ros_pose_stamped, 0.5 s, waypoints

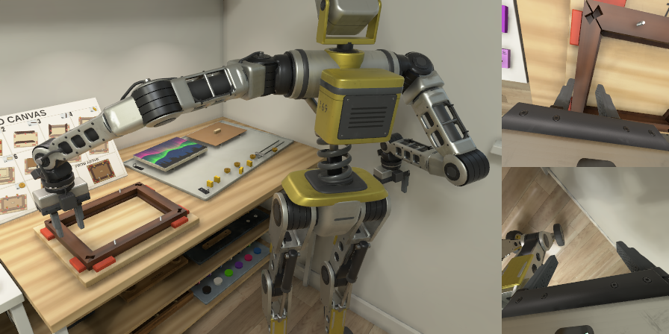R 113 -307 -15, -1 -20 -98, 11 -97 20, 110. L -30 723 75, -1 0 -100, 55 -83 -1, 40. Base. Camera -822 446 637, 86 -21 -46, -22 -98 4
right_pose: {position: {x: 0.1128, y: -0.3073, z: -0.0155}, orientation: {x: 0.993, y: 0.053, z: -0.013, w: 0.101}}
right_gripper: {position: 0.1100}
left_pose: {position: {x: -0.0302, y: 0.7226, z: 0.0746}, orientation: {x: -0.958, y: -0.288, z: 0.003, w: 0.002}}
left_gripper: {position: 0.0404}
base: {forward: 0.0000, left: 0.0000, turn_left: 0.000}

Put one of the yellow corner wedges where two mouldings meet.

right_pose: {position: {x: 0.1129, y: -0.3074, z: -0.0156}, orientation: {x: 0.993, y: 0.053, z: -0.013, w: 0.100}}
left_pose: {position: {x: 0.0181, y: 0.6536, z: 0.0922}, orientation: {x: -0.992, y: 0.125, z: 0.004, w: -0.002}}
left_gripper: {position: 0.0298}
base: {forward: 0.0000, left: -0.0001, turn_left: 0.000}
